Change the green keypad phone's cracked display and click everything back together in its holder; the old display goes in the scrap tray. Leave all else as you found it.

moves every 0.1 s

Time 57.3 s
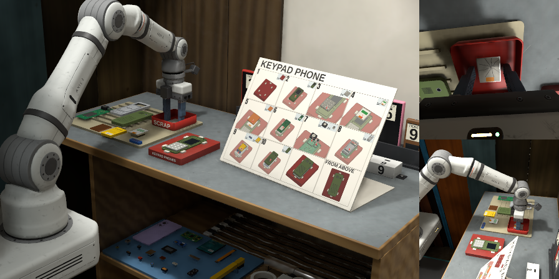C520 R467656724500600500578500437049e429563647

hold
hold
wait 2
R500493500
R499486500
R496477497
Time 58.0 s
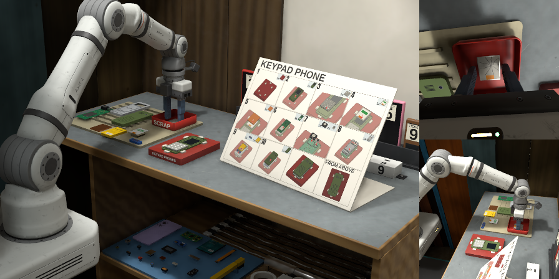C520 R467653724500600500578500437045e428563646

R492473492500499500505
R480479480
R469489469
R463496463
R464498462
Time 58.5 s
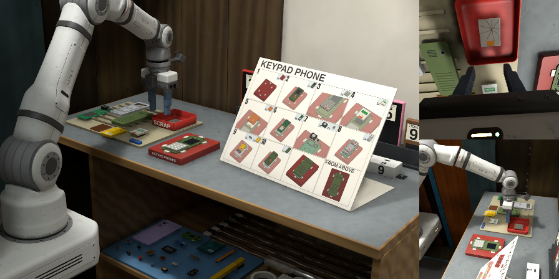C520 R457645714500600501578500438050e420550634

R467499466
R473500472
R481502481
R488503488
R494502494
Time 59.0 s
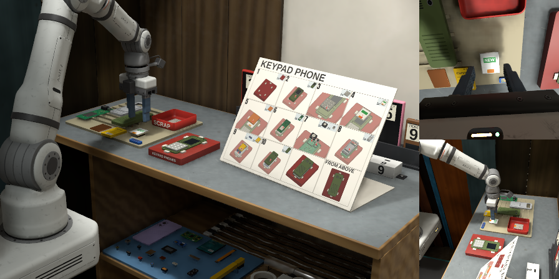C520 R443645699500600501578500438050e413542623

hold
hold
hold
R501509500
R502517500
R502519500
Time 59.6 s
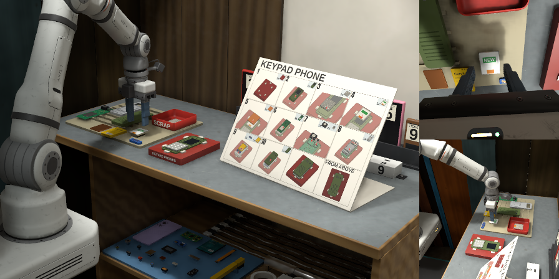C520 R442649698500600500578500438050e413543624

R501515500
R500511499
R500507500
R500503500
R500502500
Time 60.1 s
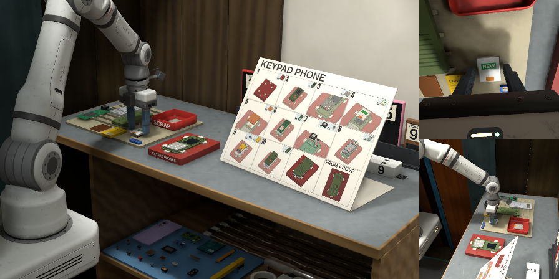C520 R442654698500600500578500438050e414544627

hold
hold
R500499500500499500484
hold
hold
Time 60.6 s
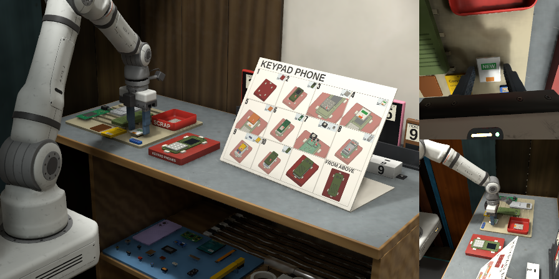C520 R442655698500600500579500439050e414544627

hold
hold
hold
hold
hold
R500500500500501500493
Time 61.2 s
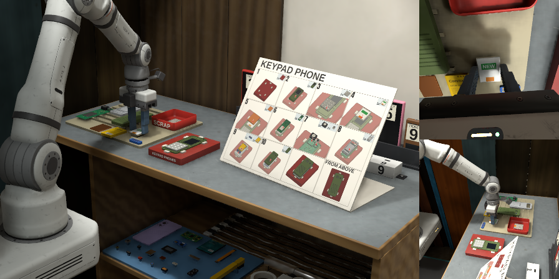C520 R442655698500600500579500439039e414544627

R500500500500501500504
hold
hold
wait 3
R500494500
R501487499
